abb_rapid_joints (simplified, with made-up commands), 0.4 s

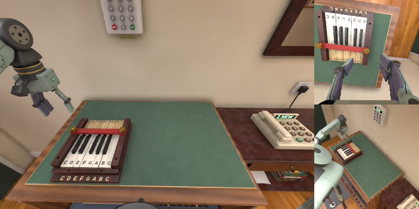R joints -68 109 69 89 70 110 170, 695 168 214, 0 0 -100, 31 95 0, 70. Torso joints 617. Base. Camera 234 -34 517, 71 -31 -64, -40 -92 0
MoveAbsJ [-67.6,109.0,69.1,88.8,70.0,109.9,169.5], v10, fine, tool0;
g_MoveTo 70.0;
Set_torso [616.8];
Set_base [0.0,0.0,0.0];

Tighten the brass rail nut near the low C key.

Stop;
